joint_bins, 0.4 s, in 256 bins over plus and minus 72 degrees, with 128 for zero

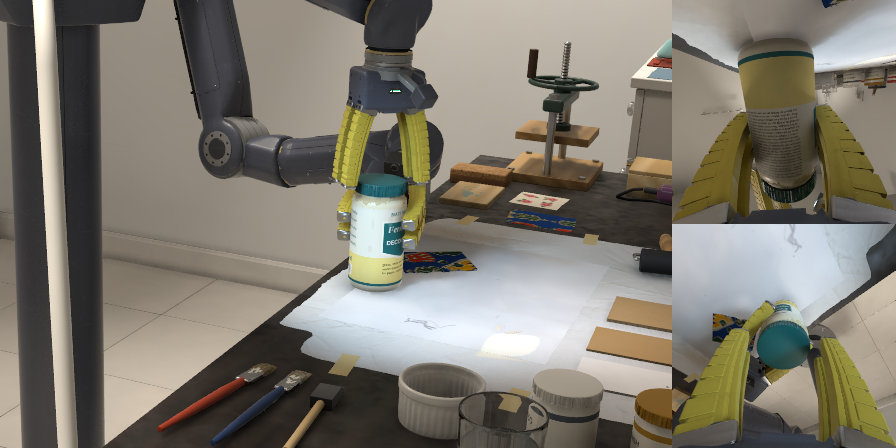R joints 90 -10 -115 57 128 -82 107, 642 144 151, 0 0 -100, -33 -94 0, 84. L joints 17 -2 17 88 -144 95 78, 648 134 85, 51 -82 -26, 85 53 0, 71. Camera 1652 -874 515, -70 65 -29, 67 74 5

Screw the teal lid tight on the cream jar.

141 133 130 142 135 124 136 194 128 128 128 128 128 128 128 241
